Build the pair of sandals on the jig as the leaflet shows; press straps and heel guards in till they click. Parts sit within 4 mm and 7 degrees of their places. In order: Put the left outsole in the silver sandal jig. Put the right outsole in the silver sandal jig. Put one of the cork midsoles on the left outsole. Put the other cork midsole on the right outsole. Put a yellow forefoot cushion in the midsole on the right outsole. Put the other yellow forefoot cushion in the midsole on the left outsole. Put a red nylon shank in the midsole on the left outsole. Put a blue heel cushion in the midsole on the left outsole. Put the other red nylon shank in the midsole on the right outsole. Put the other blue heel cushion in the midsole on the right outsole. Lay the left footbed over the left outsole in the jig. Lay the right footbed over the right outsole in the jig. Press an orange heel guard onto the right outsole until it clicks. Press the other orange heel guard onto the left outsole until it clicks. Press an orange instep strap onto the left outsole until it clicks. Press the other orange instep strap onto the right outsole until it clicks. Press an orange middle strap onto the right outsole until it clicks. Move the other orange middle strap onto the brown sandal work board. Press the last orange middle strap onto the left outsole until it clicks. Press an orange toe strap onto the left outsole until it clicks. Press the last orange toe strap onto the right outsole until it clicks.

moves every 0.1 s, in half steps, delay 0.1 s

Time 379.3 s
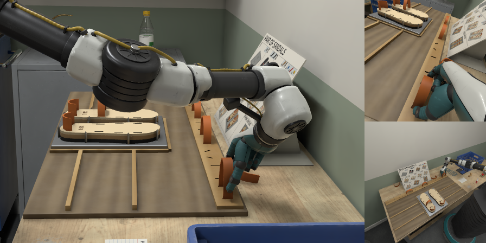C516 R529617545462593497493500600041t515508625i514585626m506543575r490540566l478539560e479552497

Rt501514499i502485499m500500497r500500497
Rt501517499i502484499l501500497
Rt501519498i501483498m500500497r500500497
Ri501482498m501500497r500500497l501500497
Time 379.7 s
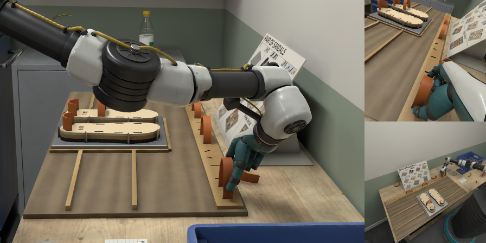C516 R529617545462593497493500600040t515509625i515584626m506543572r490540564l479539558e479552497

Rm501500497r500500497
Rm500500497r500500497l500500498
Rm500500497r500500497l500500498
R496492500
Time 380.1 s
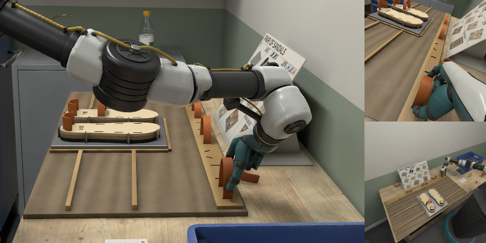C516 R529617545462593497493500600040t515509624i515585625m506544568r490540560l479540554e479552497

R493476501m500500497r500501498l500501498
R487462509498498499500
R471456528497496501500
R451462552496496503500m500501498r499501499l500501499
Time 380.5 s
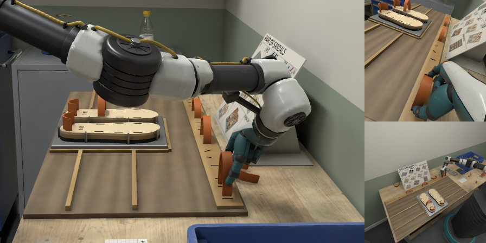C516 R528613546463593496492501600040t515509624i515585625m506544565r491541558l479540552e479549495

R432468572496494505500
R421472582496494505500
R418476587496494505500m500501499r500501499l500501499
R418478587496496503500
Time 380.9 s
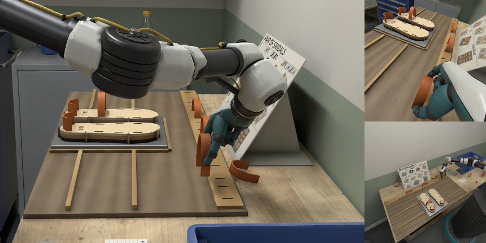C516 R516608559460591492488504599040t515509624i515585625m506545563r490541557l478541552e479545491

R419482590497496501500
R420484588497496501500
R419484590
R419484590498498499500
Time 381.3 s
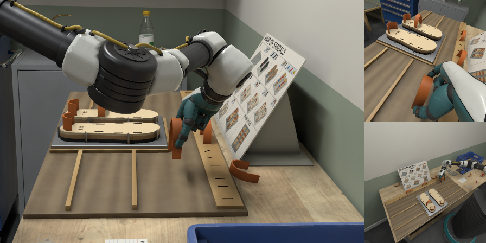C516 R500605576460591489485506599041t515509624i515585625m506545562r490542556l478542551e478552494

R417486589
R418488587501500498500
R418488587502500496500
R417490589502502496500
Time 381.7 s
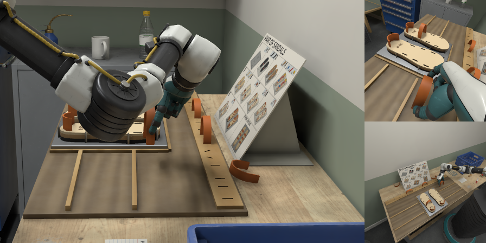C516 R485603592460591488485506599041t515509624i515585625m506545562r490542556l478542551e472567504

R417490589502502496500
R416492588504504497500
R417494585506506496500
R418496583506508496500
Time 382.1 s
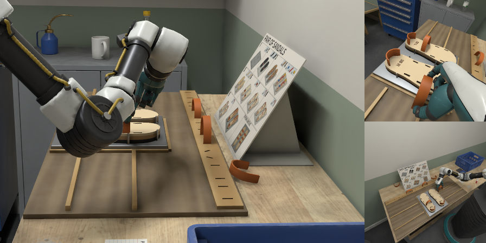C516 R470601609462592490487505599041t515509624i515585625m506545562r490542556l478542551e460583522

R421500577505508498500
R428506567505506498500
R448516548505506498500
R469520527
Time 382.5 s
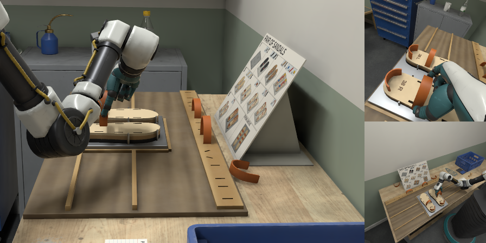C516 R455602624463593496492501600041t515509624i515585625m506545562r490542556l478542551e442592539

hold
R496504500
R498498499
hold
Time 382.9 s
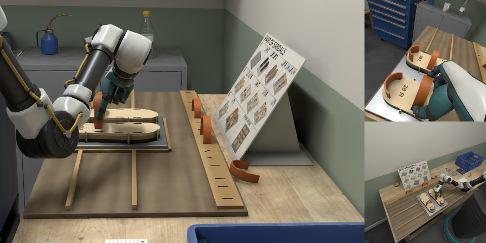C516 R453605626463593497493500600041t515509624i515585625m506545562r490542556l478542551e436594542

hold
hold
hold
R500498500
hold
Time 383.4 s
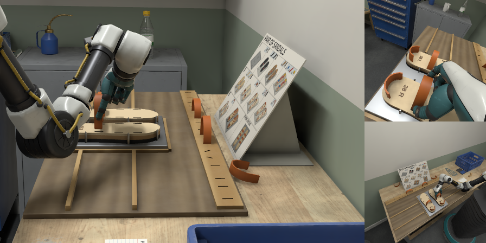C516 R453605626463593497493500600041t515509624i515585625m506545562r490542556l478542551e436594542

hold
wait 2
R496500498502500501500
R496502498
R497502496501500503500
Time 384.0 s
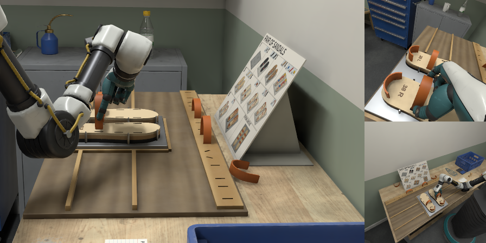C516 R453605626463593497493500600041t515509624i515585625m506545562r490542556l478542551e437594542

hold
R498498499
hold
hold
hold
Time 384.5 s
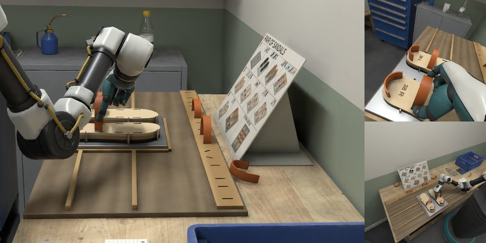C516 R453606626462592498493500600041t515509624i515585625m506545562r490542556l478542551e437594541

hold
R497498501501502498500
R497500501
R496504500
R496504498
R498506499
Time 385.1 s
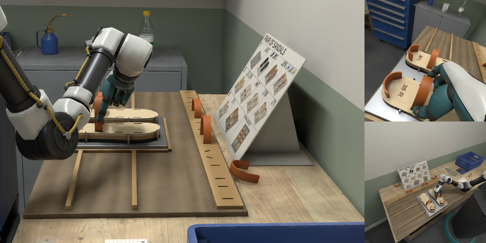C516 R453607626462593498494499600041t515509624i515585625m506545562r490542556l478542551e436595541

R498506499
R498508499
R497508501
R497508501
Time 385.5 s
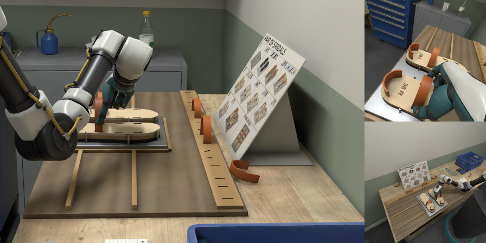C516 R453608626462593498494499600041t515509624i515585625m506545562r490542556l478542551e436595540

R496510500
R496510500
R496512498
R498508499
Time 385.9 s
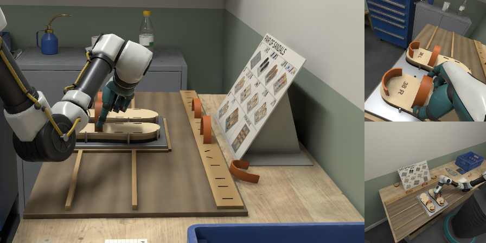C516 R453611626462593498494499600041t515509624i515584625m506545562r490542556l478542551e435595540

hold
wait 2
R497500501t502530495i503471495m500499501r500501500l500499501
R497504501t503540491i504461491
R497510501t503541490i504460490
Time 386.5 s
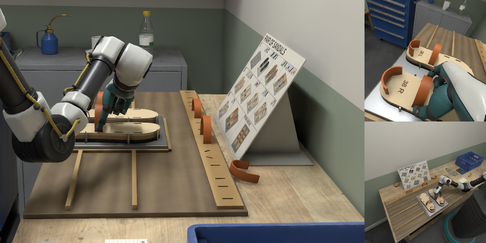C516 R453612626462593498494499600040t515509624i515584625m506545563r490542556l478542551e435595540

R496514500t503542489i504459489
R496518498t502542489m500501500l501501499
R496522500
R496526500
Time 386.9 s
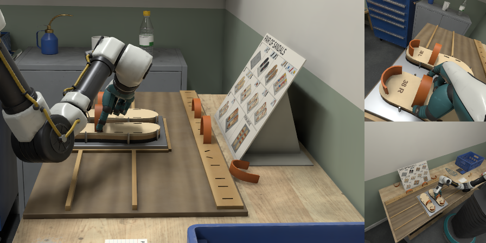C516 R454613626463593499494499600039t516510624i517584625m506545563r490543556l478541551e435595540

R496530500
R496534500
R494538499
R500500504500500500500
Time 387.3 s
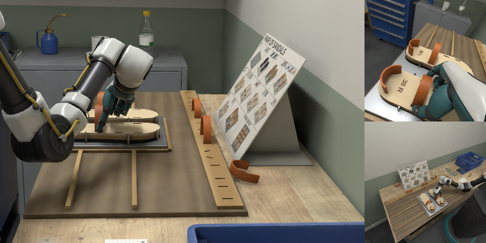C516 R454613626463593499494499600040t518509624i517583625m506545563r490543556l478542551e435595540

hold
hold
hold
hold
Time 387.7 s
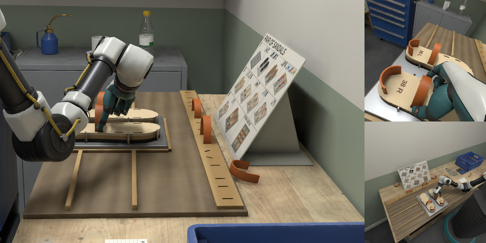C516 R454613627463593498494499600041t517508624i517582625m506545563r490543556l478542551e435595540

hold
R499500502t501535493i501468493
R497496501t500514499i500488499
Rt500499500i500501500
Rt500497500i501503500
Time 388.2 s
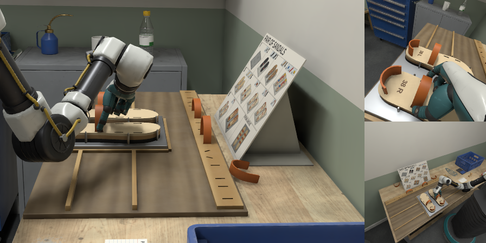C516 R454613626463593499494499600041t517508624i516583625m506545563r490543556l478542551e435595540

Rt501496500i501504500
Rt499492500i499510500m500499504r500498504l500499501
Rt498494500i498506500m500498507r500499504l501498505
Rt498499500i498502500m500498508r500497505l500498504
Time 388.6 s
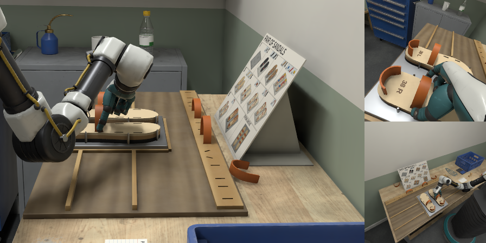C516 R454613627463593499494499600049t517503624i517588626m506545564r490542557l478542551e435595540

Rm500500506r500499506l500498506
R506486501t500490500i500512499m500500504l500499504
R521464501500500496500l501499504
R547450505500500491500t500491499r500500502
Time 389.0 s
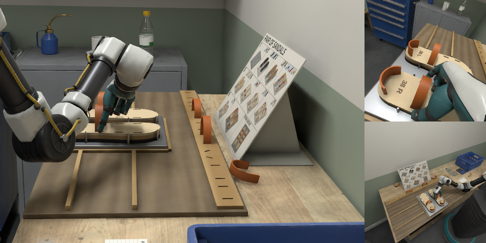C516 R454612627463593499494499600055t515499624i515594626m506544573r490540564l478539558e435595540

R579448507500500487500m500500501l500500501
R602460509500500482500
R616468509501500480500
R617478510501500480500
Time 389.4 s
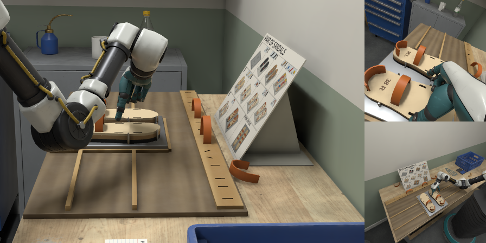C516 R468604628470595499494499600069t515490623i515604624m506543574r490540566l479539559e446589543

R619482510500500478500
R619488510500500478500
R617490510500498478500
R616492509500500478500
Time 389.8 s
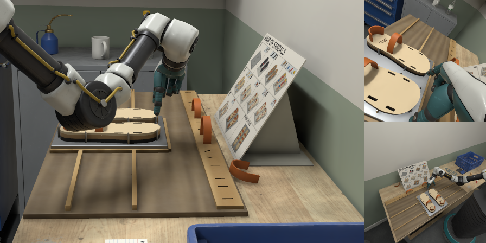C516 R492601631483598499493500600069t515490623i515604624m506543574r490540566l478539559e456579549

R615494510501500479500
R603498507501500480500
R582498506501500483500
R551498504502500487500
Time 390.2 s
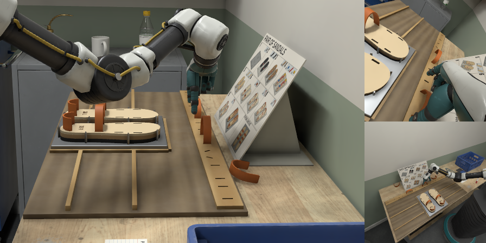C516 R515601633495600499493501600069t515490623i515604624m506543574r490540566l478539559e462567558

hold
R503496499
hold
hold
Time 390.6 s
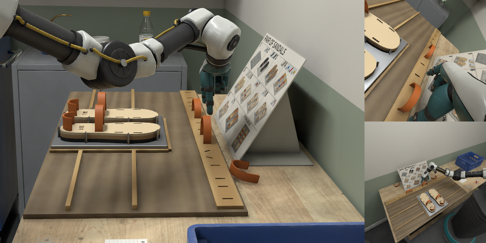C516 R522601633500600499493501600069t515490623i515604624m506543574r490540566l478539559e464562561

hold
Rt500499500i501501500m500500504
Ri504501500m499505523
Rt500499500i506502500m498528544
Rt500499500i507502500m498552544
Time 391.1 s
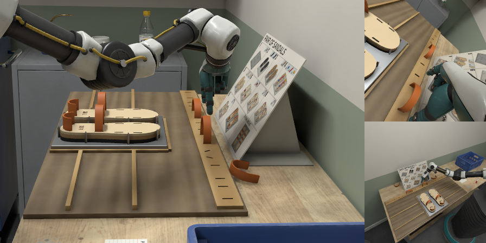C516 R522601633500600499493501600070t515489623i517604624m507543581r490540566l478539559e464562561

Rt500499500m498555527
Rm503538508
Rm502517500
Rm502506499
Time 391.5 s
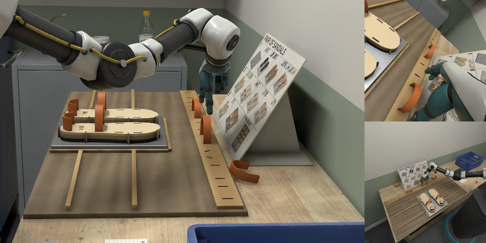C516 R522601633500600499493501600096t515488623i524605625m504600626r490540566l478539559e464562561

Rt500504501i500495501m501497499
Ri500495501
Rt500505501m500495500
Rt500508502m500498501r500500499
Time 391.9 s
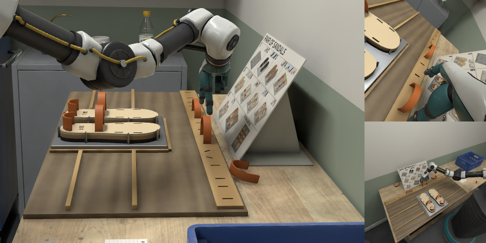C516 R522601633500600499493501600095t515491624i523599627m506602625r490540566l478539559e464562561

R496500498t500502500m500499500r499500500
R496522498t500506501i500505499m500496500
R496546500501500498500t500513502i500501500m500492500r500500497l501501498
R496562500t500497499i500503498m500501500r501500500l501500500
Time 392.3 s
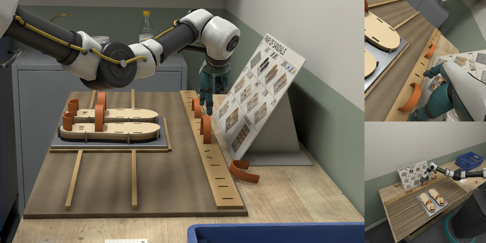C516 R522602633501600500493500600087t515496625i523596627m506600625r490540566l478539559e464562561

R496560498t500494499m500503500
R497550496r500500502
R495534497i501504498l500500501
R496516498i501504498
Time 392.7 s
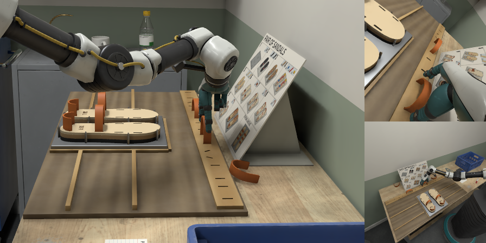C516 R522614633501600500493500600088t515495625i523595627m506599625r491540566l479539559e463563561

Ri501504498
R496496498i500504498
Rt500505500i500503498m500494500
Rt500511500i500497498m500488500
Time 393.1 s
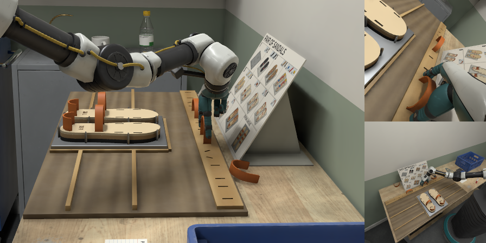C516 R522617633501600500493500600089t515494625i524595627m506600625r490540566l479539560e462563561

Rt500511500m500488500
Rt500510500m500495500
Rt500497500i500493499m500501500
Rt500504500i500500501m500497500l500500499
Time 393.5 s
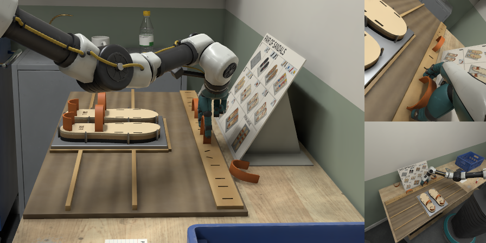C516 R522617633501600500493500600075t515502625i523592626m506591625r490540566l479539560e462564561

Rt500514500i500497501m500492499r500500497l500500498
Rt501525499i500494501m500488499l501500497
R496496498t501524499i499490500m500487499r500500497
Rt501524499i499490500m500486499r500500497l501501497
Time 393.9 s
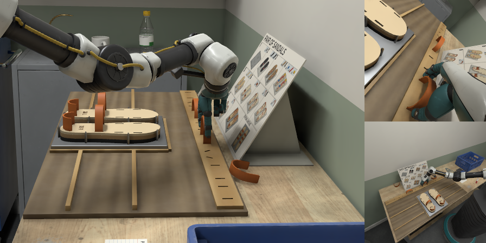C516 R522617633501600500493500600073t516504625i524592626m506591625r490540564l479539558e462564561

Ri499490500r500500497
Rr500500497l500500498
Rr500500497l500500498
hold
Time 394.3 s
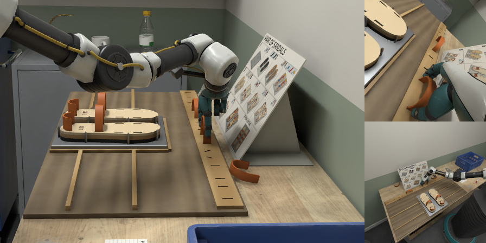C516 R522617633501600500493500600072t516504625i523591626m506591625r490540560l479540554e462564561

Rt500524498r500501497l500501498
hold
hold
Rr499501499l500501499
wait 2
R495478497r500501499l500501499
R490462497
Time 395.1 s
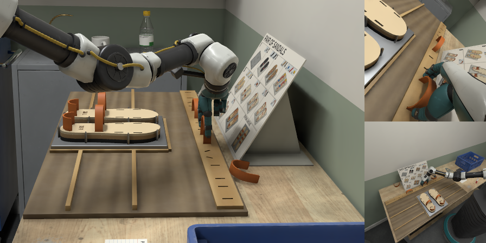C516 R522617633501600500493500600072t515504624i523591626m506591625r490542557l478541552e462564561

R473450500
R451454505498498499500
R423458508496496498500
R404462507
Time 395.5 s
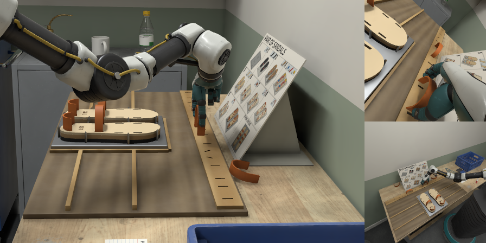C516 R516609634502600499492501600072t515504624i523591626m506591625r490542556l478542551e461568558

R392466504498496499500
R390472498
R388476493499498502500
R388480489
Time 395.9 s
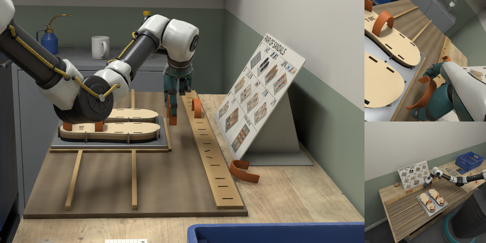C516 R496603634503600499490502599072t515504624i523591626m506591625r490542556l478542551e453579555

R391484483501502503500
R390488479501504503500
R398496476501506503500
R410502475501504503500
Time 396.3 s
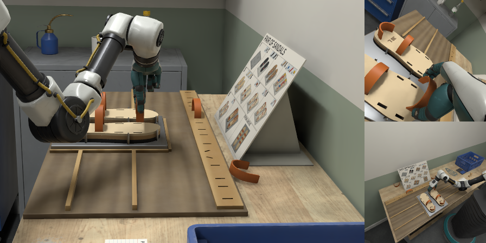C516 R476601631502600499492501600072t515504624i523591626m506591625r490542556l478542551e441589551

R436512481501504503500
R461520488
R483516494
hold
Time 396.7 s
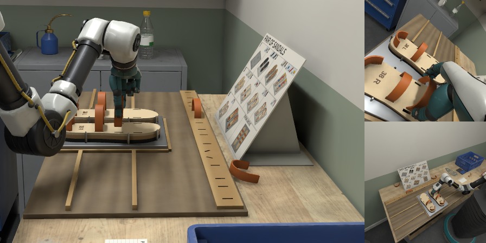C516 R465604627500600500494500600072t515504624i523591626m506591625r490542556l478542551e429595548

hold
hold
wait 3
R498500499501498498500
R499502497501496494500
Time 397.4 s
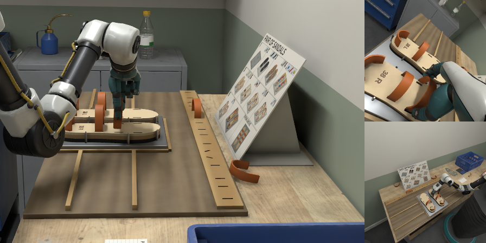C516 R465604627500600500494500600072t515504624i523591626m506591625r490542556l478542551e429595548

R499506497
R497506496
hold
hold
